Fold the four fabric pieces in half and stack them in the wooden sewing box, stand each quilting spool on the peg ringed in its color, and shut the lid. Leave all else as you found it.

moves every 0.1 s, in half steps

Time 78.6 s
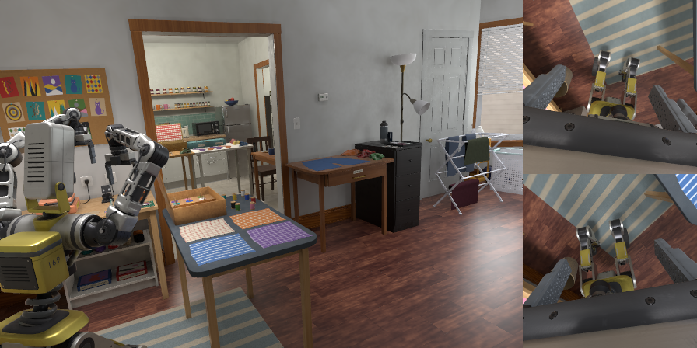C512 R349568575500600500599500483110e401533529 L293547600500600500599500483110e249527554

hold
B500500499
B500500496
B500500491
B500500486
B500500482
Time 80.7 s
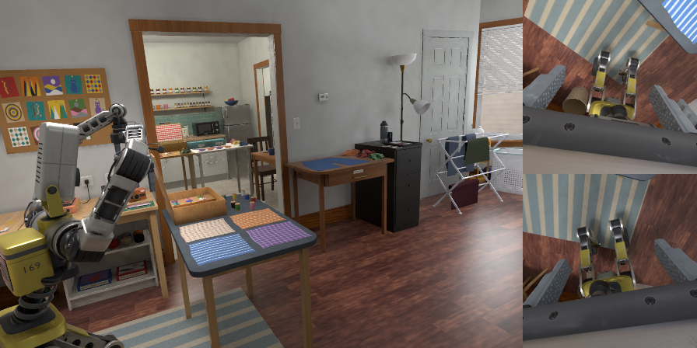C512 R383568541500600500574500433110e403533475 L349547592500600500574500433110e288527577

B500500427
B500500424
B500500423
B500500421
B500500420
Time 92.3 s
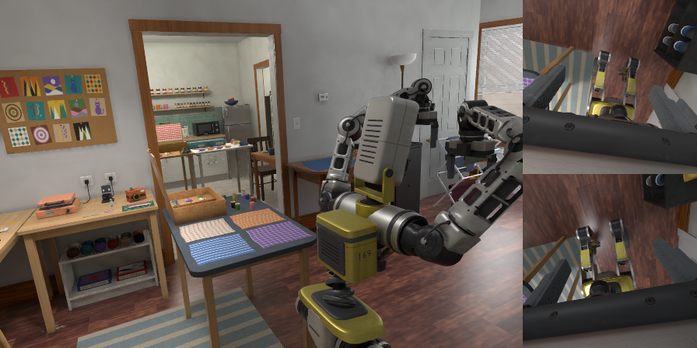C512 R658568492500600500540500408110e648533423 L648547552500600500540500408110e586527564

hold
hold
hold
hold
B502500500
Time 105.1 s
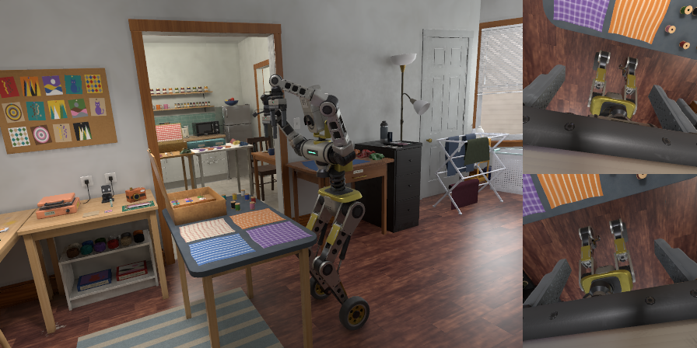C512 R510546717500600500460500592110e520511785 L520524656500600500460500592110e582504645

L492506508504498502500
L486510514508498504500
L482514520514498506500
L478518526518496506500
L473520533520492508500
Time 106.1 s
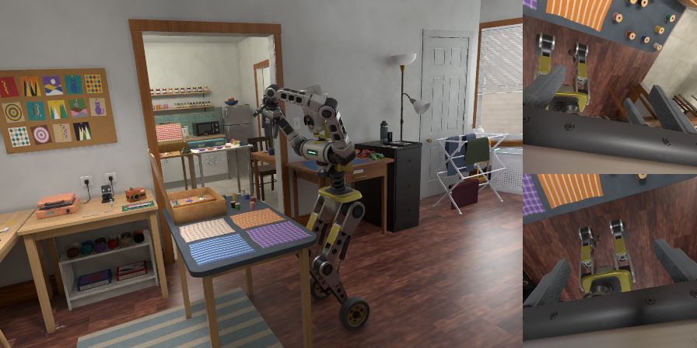C512 R510546717500600500460500592110e520511785 L507533675486591538449460576110e580508638

L467504569550476501500
L467496569554472497500
L469488567558468491500
L469482563564464485500
L467476555566462479500
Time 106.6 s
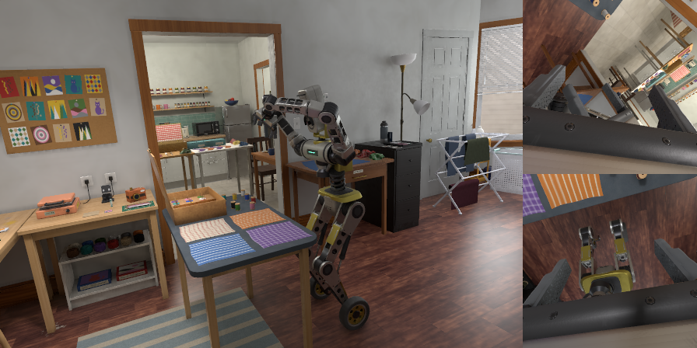C512 R510546717500600500460500592110e520511785 L498532694474562574430435529110e578513630

L467470545569460473500
L465470531571458467500
L462474515571456459500
L458480501571454453500
L458490487571454449500
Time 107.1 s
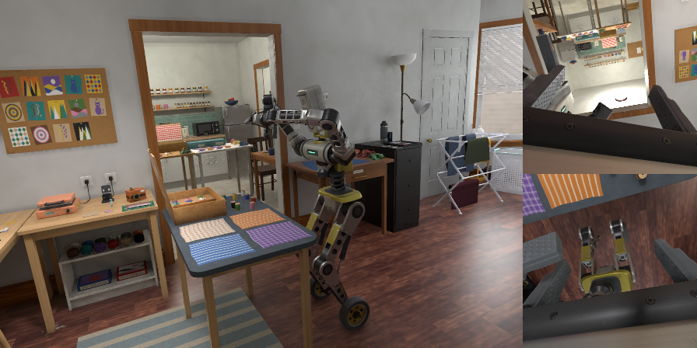C512 R510546717500600500460500592110e520511785 L487525701453519586414468460110e577520621

L458504475569452445500
L459522463569452441500
L463538457567452435500
L467560455567452431500
L477580460565452427500
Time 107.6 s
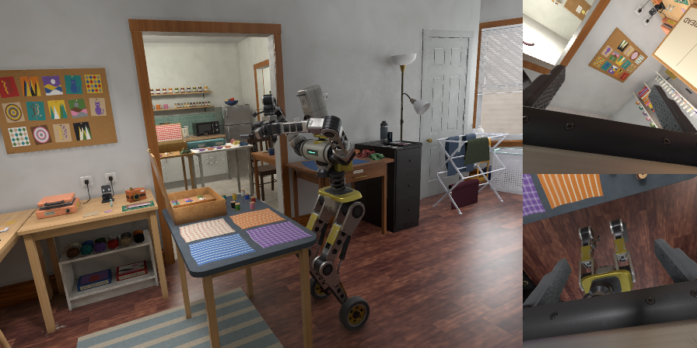C512 R510546717500600500460500592110e520511785 L477533692422506563449552432110e577528614

L489600460564452421500
L503614464560450419500e492522490
L521624468554450419500e488526490
L540630475546452421500e490522492
L560630479537452423500e490518494
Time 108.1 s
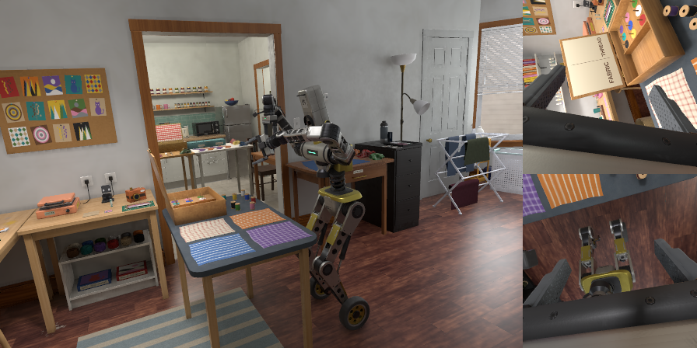C512 R510546717500600500460500592110e520511785 L480565682417543535534589471110e575535610

L576626481529452425500e490518494
L588614482521456428500e492518494
R500500500 L596600482513458432500e492518494
L602586484507462436500e492518496
L602572486503466442500e492516498
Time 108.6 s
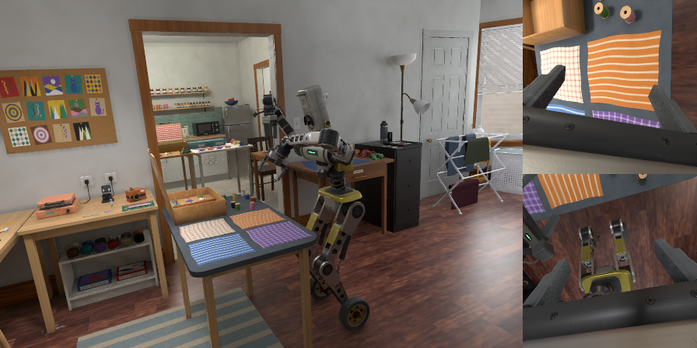C512 R510546717500600500460500592110e520511785 L502593678446582519584554510110e573541608

L600558484497470448500e494514496
L594544484495474454500e494512498
L584534486493478460500e494512498
L574524485491482466500e494510498
L562516487493486472500e496508500
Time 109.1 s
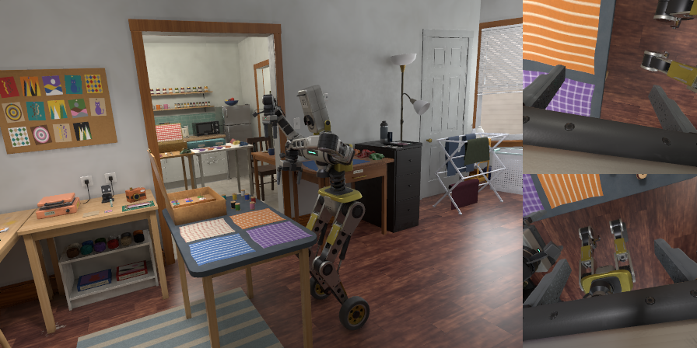C512 R510546717500600500460500592110e520511785 L531607673486599505593511534110e572544607

L548510489492488478500e498506496
L536508491494492484500e496506502
L524504494496496490500e498504500
L512502498498498494500
hold
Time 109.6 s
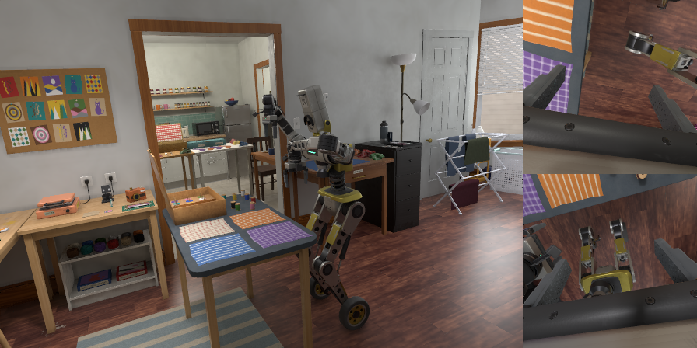C512 R510546717500600500460500592110e520511785 L540609671500600500591500541110e571546607

hold
hold
L500500498 B505500500
B517500500
B531500500
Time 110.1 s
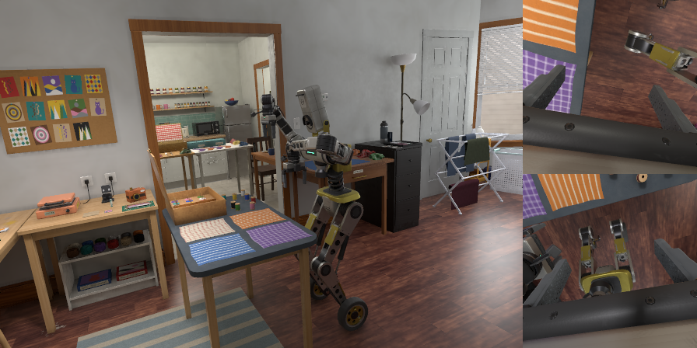C512 R506545715500600500460500592110e517511784 L536609669500600500591500541110e569546605

B543500500
B552500500
B558500500
B560500500
B558500500
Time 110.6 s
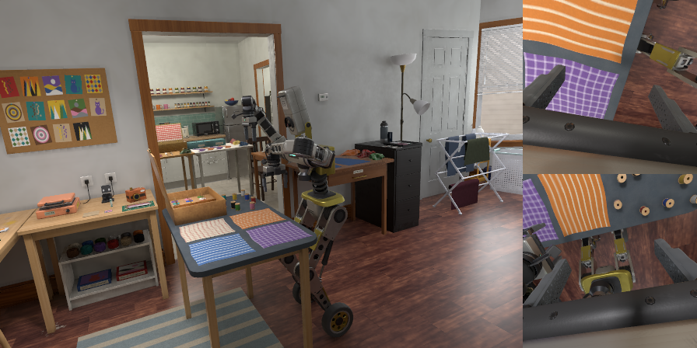C512 R477546702500600500460500592110e491511772 L507609657500600500591500541110e542546594

B553500500
B545500500
B535500500
B522500500
B508500500
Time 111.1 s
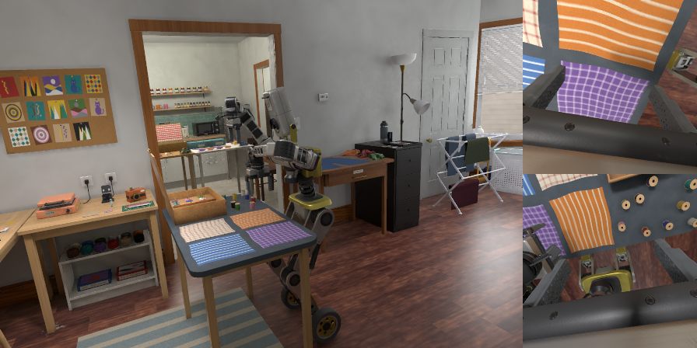C512 R459546694500600500460500592110e470511763 L489609649500600500591499541110e521546585

hold
hold
hold
hold
hold
hold
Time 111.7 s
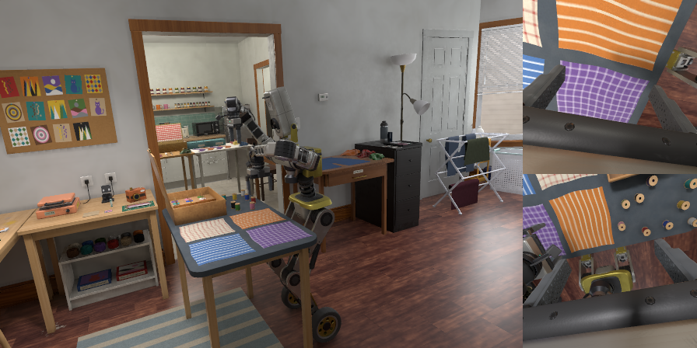C512 R460546695500600500460500592110e470511763 L490609649500600500591500541110e522546585

R502502500500506500460 L500500500500500500460
R502506498500512500460 L500500500500500500460
R504510498500516500460 L500500500500500500460
R506516498500522500500 L500502500500500500480
R506520498500528500460
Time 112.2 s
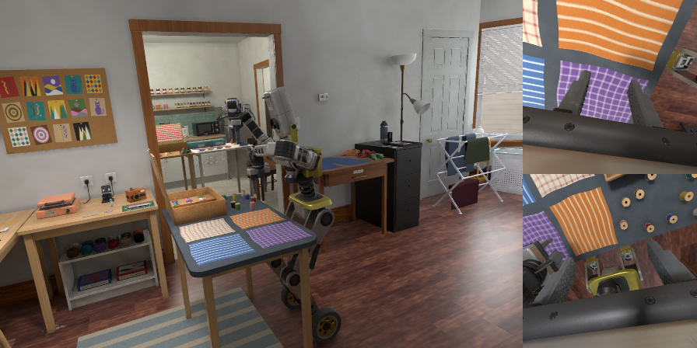C512 R461548694500600500472500596077e471510764 L490609649500600500591500541050e521546585

R506524498500530500473 L500504500
R506528496500530500500 L500506500
R506530498500530500500 L500506500
R508534498500530500500e492506504 L500506500
R508536496500530500500e482514504 L500508500
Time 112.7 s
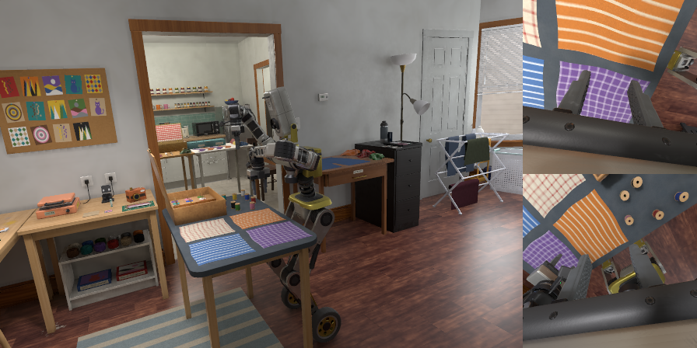C512 R463556694500600500501500600050e471510765 L490610649500600500591500541050e521546585

R506540496500530500500e480514504 L500510500
R506540498500530500500 L500510500
R506542498498532500500 L500510500
R506546498498532500500e492508502 L500510500
R506548498500530500500e484514498 L500512500
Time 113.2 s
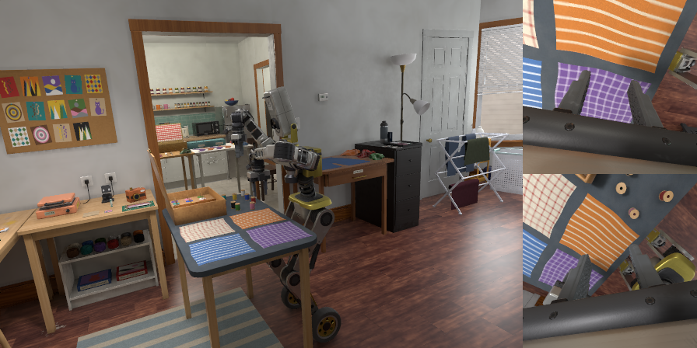C512 R464568693500600500531500595050e467513765 L490613649500600500591500541050e520548585

R506548496500530500500 L500514498
R508550496500530500500 L500514498
R508552498500530500500 L500514500
R506554498500530500500 L500516500
R506556498500530500500 L500516500
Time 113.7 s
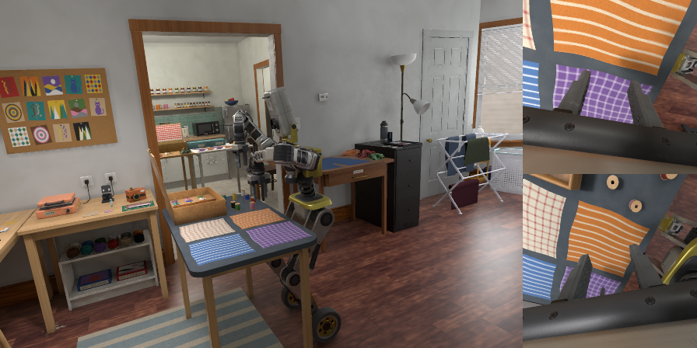C512 R466582692500600500557500582050e465514763 L490617649500600500591500541050e520550584

R508558498500530500500e500496484 L500516500
R508558498500530500500e490502484 L500518500
R506558498498530500500e480512484 L502518500
R506560498498530500500e484510478 L500518500
R506560498500530500500 L500520500
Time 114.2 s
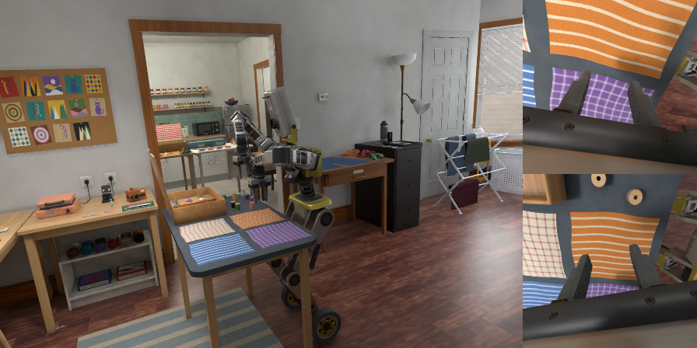C512 R468599692500600500579500562050e462515758 L490622649500600500591500541050e518552584

R506562498500530500500 L500520500
R508564498500526500500 L500522500
R508564498500520500500 L500524500
R506568498500512500500e493506450 L500530500
R506576498498506500500 L500538500
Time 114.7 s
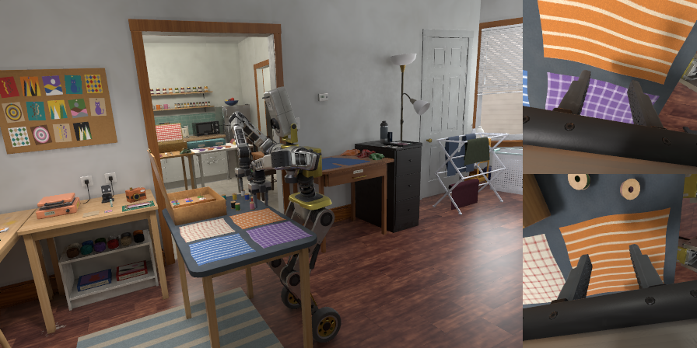C512 R470617691500600501590500544050e460517746 L490629649500600500591500540050e517556584

R508582498 L500546500
R506584498500502500500e471542441 L500550500e486522504
R506582498e459560453 L500550500
R506576498500502500500e457566467 L500546500
R504558498e464558481 L500536500
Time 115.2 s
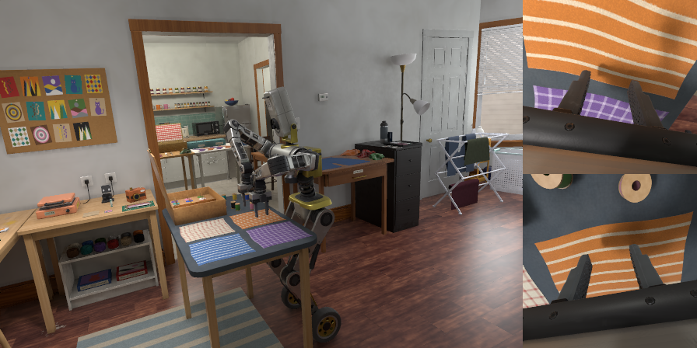C512 R472640691501600501591499542050e452529732 L490642649500600500591500541050e513563585

R502540500498502502500e472546493 L500524500
R500520500 L500512500
R500506500500500500500
hold
hold
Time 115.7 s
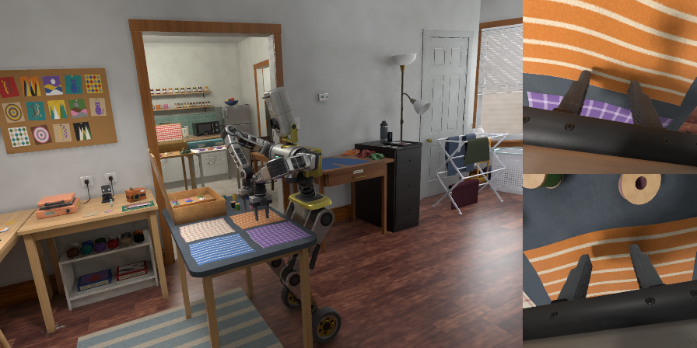C512 R472646691500600500591500541050e448536730 L490646649500600500591500541050e513565585

R500500500 L500502500
R500508500 L500508500
R500518500 L500516500
R500522500 L500520500
R500520500 L500520500
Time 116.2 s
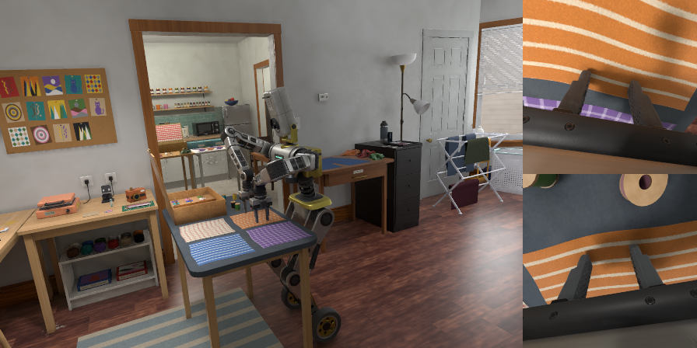C512 R472649691500600500591500541050e447538729 L490649649500600500591500540050e512567586

R500514500 L500514500
R500508500 L500508500
R500504500 L500504500
R500504500 L500504500
hold
L500506500
hold
L500504500
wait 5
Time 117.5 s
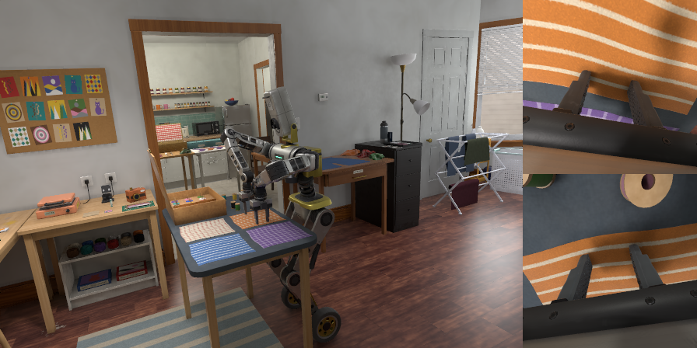C512 R472651691500600500591500541050e447540728 L490651649500600500591500541050e512568586

R500504500500500500494 L500504500500500500494
hold
hold
R500504500
R500504500500500500494 L500504500500500500495
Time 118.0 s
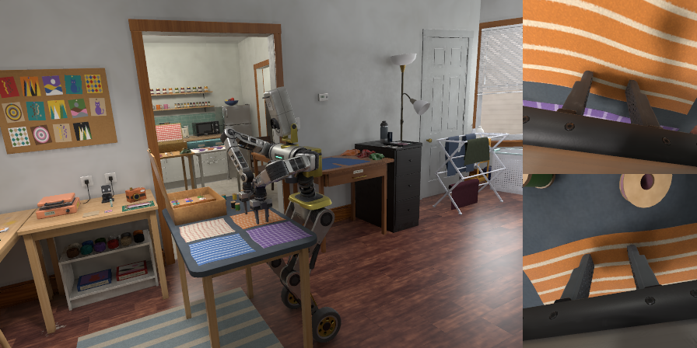C512 R473651691500600500591500541039e447540727 L490651649500600500591500541040e512568586

hold
R498504500500500500494 L500504500500500500494
hold
R500504500500500500495 L500504500500500500494
hold
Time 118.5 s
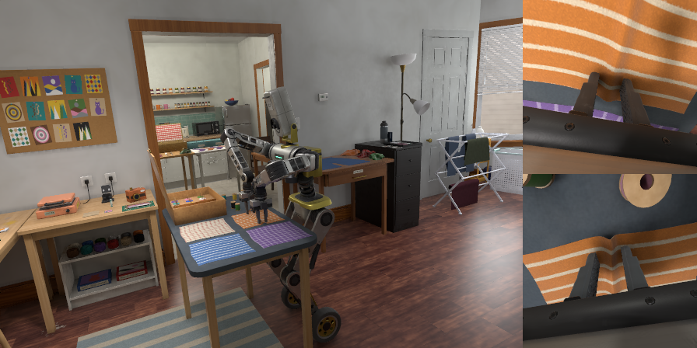C512 R473651691500600500591500541030e447540727 L490651649500600500591500541029e511568586

R500504500500500500494 L500506500500500500495
hold
R498504500500500500495 L500504500502500500494
hold
R498504500500500500493 L500504500500500500495
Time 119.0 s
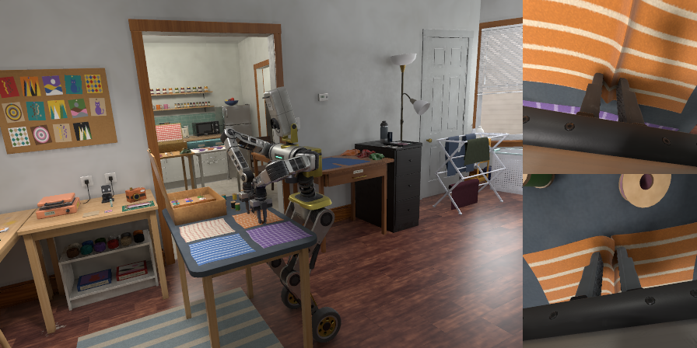C512 R473651691500600500591500541014e447540727 L490651649500600500591500541015e512568586

hold
R498504500500500500496 L500506500500500500495
hold
R500506500500500500496 L500506498500500500496
hold
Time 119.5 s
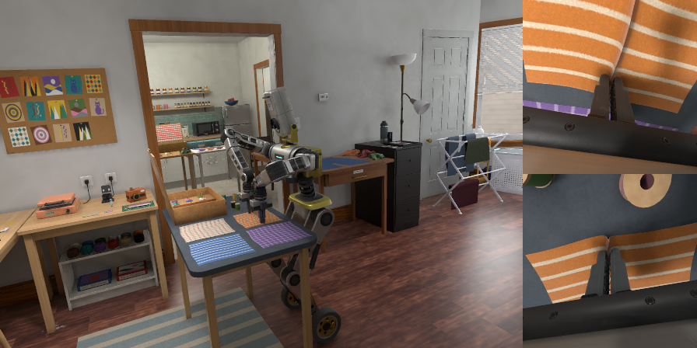C512 R473651691500600500591500541004e447540727 L490651649500600500591501541004e511568586

R498504500 L500504498500500500495
L500506498
hold
R498504500500502500495
hold
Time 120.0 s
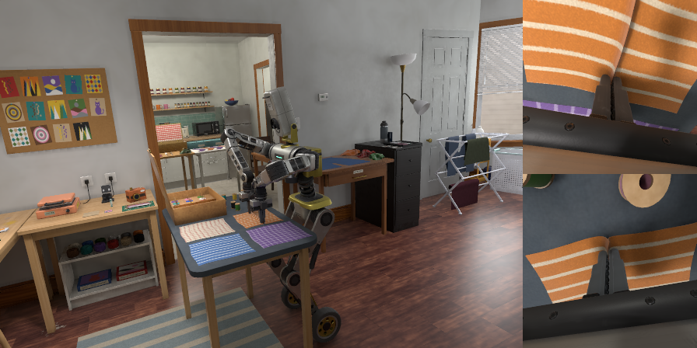C512 R473651691500600500591500541002e447540727 L490651649499600500591501541002e512569586

R498504500500500500500
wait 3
R498506500
hold
hold
R498494500 L500494498
R498482500e496498522 L500482498
R500464500e491496540 L500464500500500498500
R502450500e491494548 L498450500
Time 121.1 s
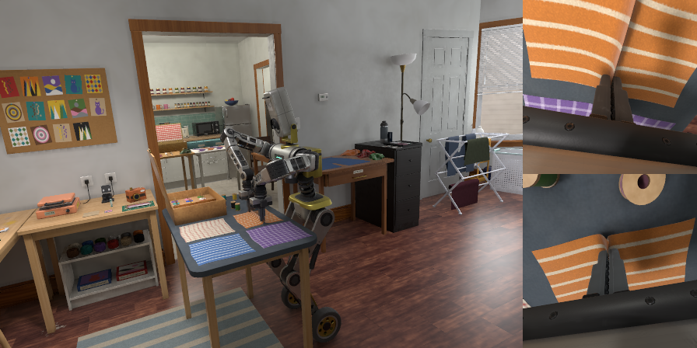C512 R472647691500600500591500541002e446539732 L490647649500600500591500541002e513566586

R500440500e495486552 L498440500
R500434500500502498500 L500434500500502500500
R500430500 L500430500
R500430500 L500430498
R496432500 L498432500
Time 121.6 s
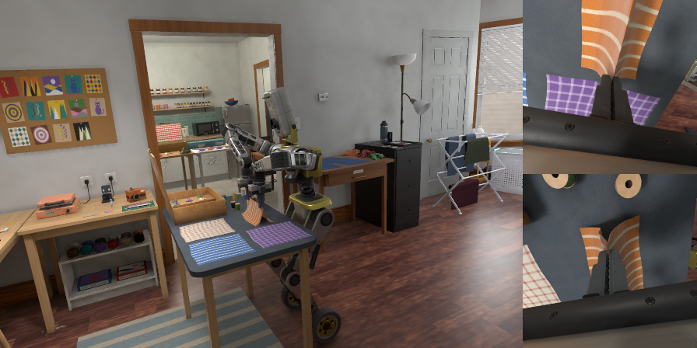C512 R472630691501600500592500540002e448532745 L490630649500600500592500540002e517556584

R494432500500498500500 L496432500e514462502
R490432498 L494432500500498498500e514462502
R486432496500496500500 L494434500500494498500e514466502
R482432494500494500500 L492434500500492500500e514468502
R480434494500492500500 L492434500500492500500e512470504
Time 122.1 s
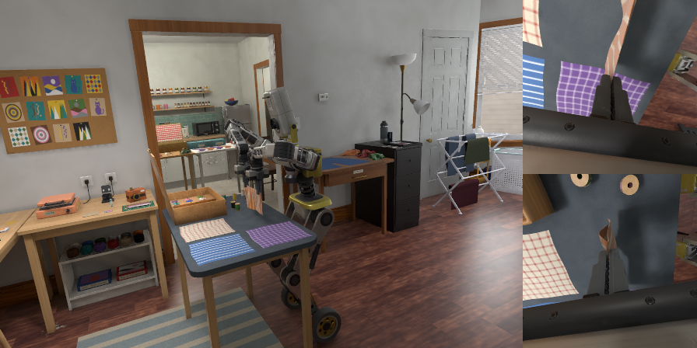C512 R470611690500600499591500542002e452527755 L488611649500600500590500543002e521546585

R480442494500492500500 L492440500500494500500e510474506
R480450496500492500500 L492450500500494500500e506478508
R486462498 L494462500500494500500
R490474498502496502500 L496474500500496500500
R494486498 L498488500
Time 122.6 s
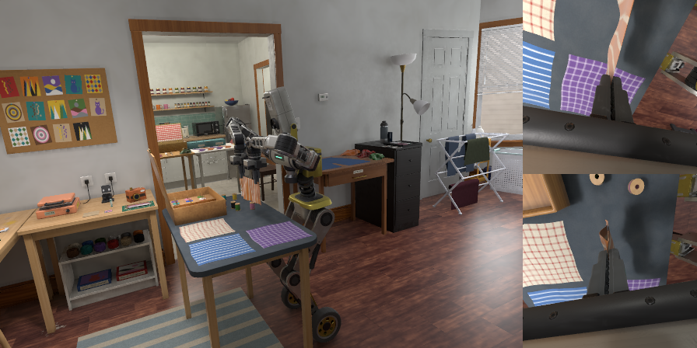C512 R465596689500600500588500548002e454525758 L486596649500600500588500548002e523541586

R498496498500500500500
hold
hold
hold
hold
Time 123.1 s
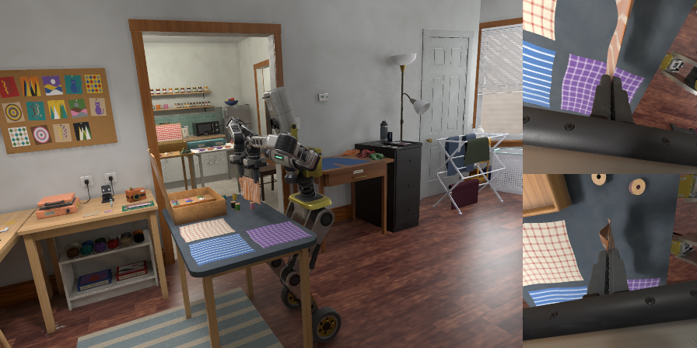C512 R465595688500600500588500548002e454525758 L486596649500600500588500548002e523540587

B500500499
B503500497
B506500494
R498502500 B508500492
B508500492
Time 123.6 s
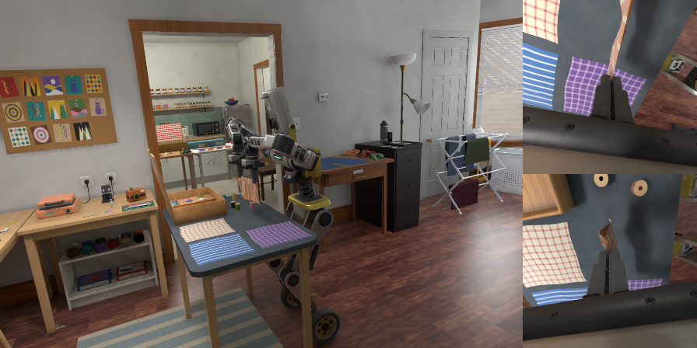C512 R462596689500600500588500547002e453525759 L483596649500600500588500547002e519540586

B507500493
B505500495
hold
L500500500
hold
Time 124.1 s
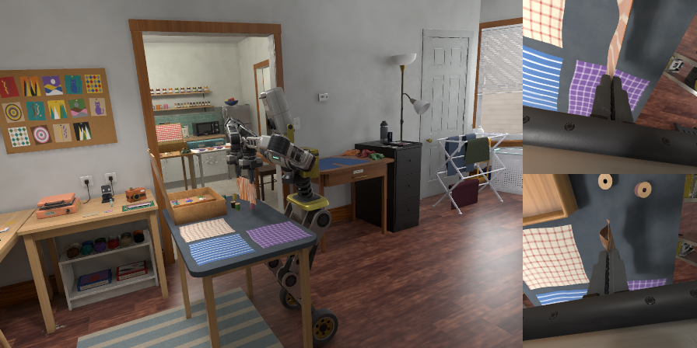C512 R460596689500600500589500546002e451525759 L481596649500600500589500545002e515540586

hold
hold
hold
hold
hold
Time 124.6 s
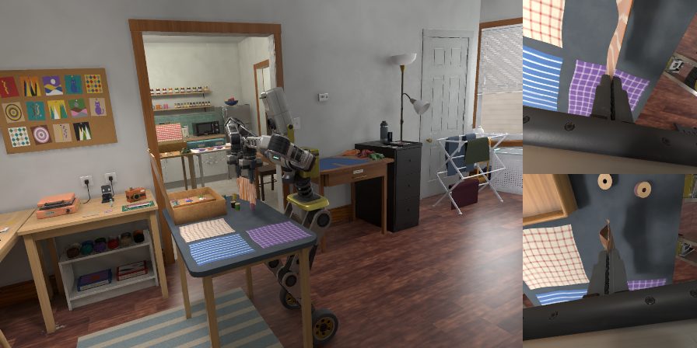C512 R460596689500600500589500546002e451525759 L481596649500600500589500545002e515540586

hold
hold
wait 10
R488500502500496500500 L494500504500496498500
R476500504500492498500 L486500508502492498500
R460498503502486498500 L478498514502486496500
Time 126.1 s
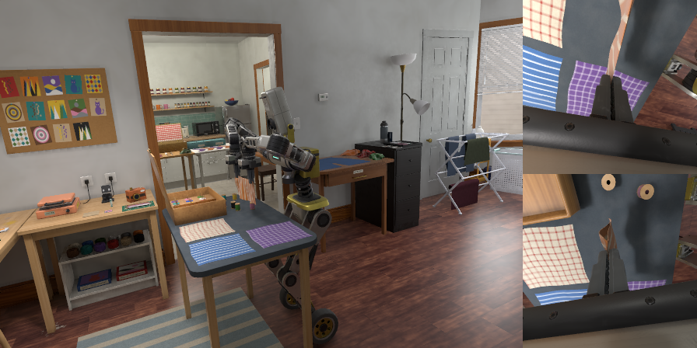C512 R459596689500600500588500548002e451526760 L480596650501600501588499547002e514540586

R448498503502482498500 L474498519502482494500
R438498505502478498500 L468498523504478494500
R432498507502476496500 L461498527504476494500
R430498505504476496500 L461498529504476494500
R432498505504474498500e490514490 L461498529506474494500
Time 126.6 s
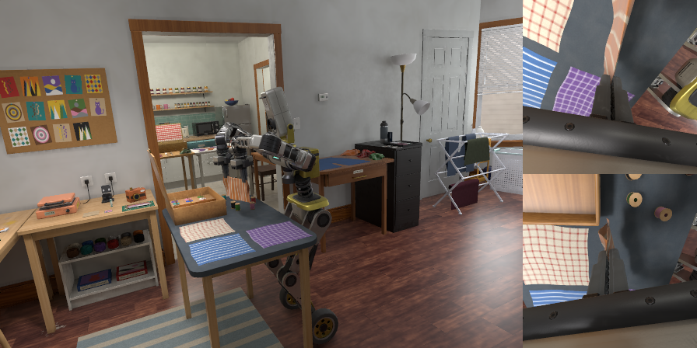C512 R442595691504600502577496563002e446533761 L471595656506600504577493563002e505540593

R434498503502474500500e492510488 L461498529508474494500
R436498501502474500500 L463498531506476494500
R436498503502474498500 L463498533506476496500
R438498503502476498500 L461498533508474496500e477496528
R442498501502476500500 L463498533508474494500
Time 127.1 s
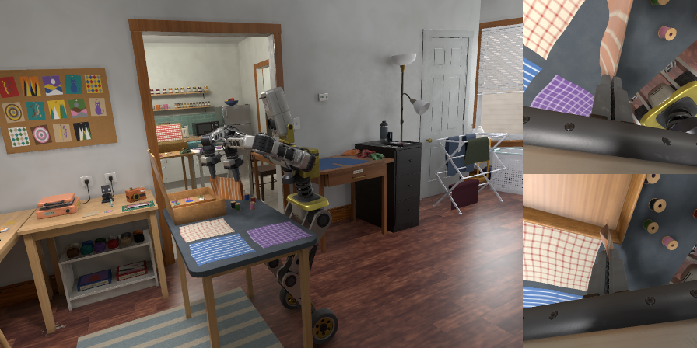C512 R424594692505600505559493580002e443537757 L460594665509599513559484579002e498540601

R444500501502474500500 L463500533508474496500
R444500501502474500500 L465500535508476496500
R446500501502474502500 L465500535508476496500
R448500499500474502500 L463500535510474496500
R450500499500474502500 L463500537510474496500
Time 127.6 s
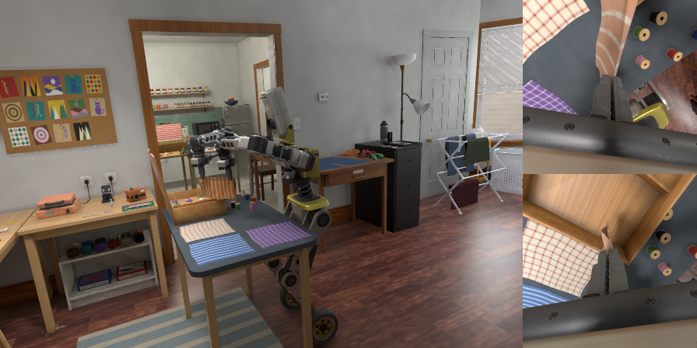C512 R407594692503600508536491593002e440541750 L449594675510597524535474590002e492542608

R452500497500474502500 L463500537510474498500e486502526
R452500495502472502500 L463500537510472498500e488500524
R452500493502470504500 L463500537510470498500
R454500491500470504500 L461502539510470500500
R456502491500470504500 L459502539510470500500
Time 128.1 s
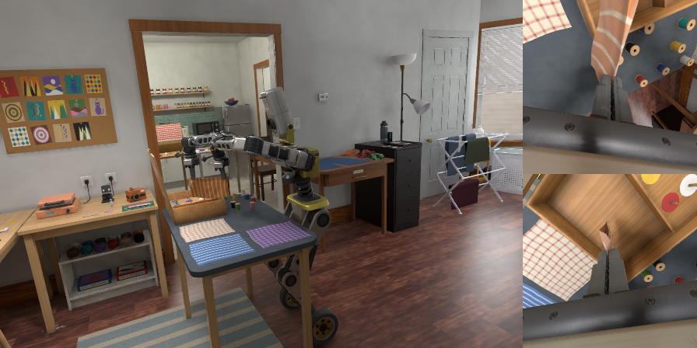C512 R395594690499600509512491599002e439544742 L440594685505594534511466593002e487543615

R458502493500470506500 L459500539512470500500
R460502493500470506500 L459500539512470500500
R462502495500470504500 L461502539510472502500e492500526
R464502497500472504500 L461502537510474502500e491498528
R470502499500476504500 L461500537512474502500
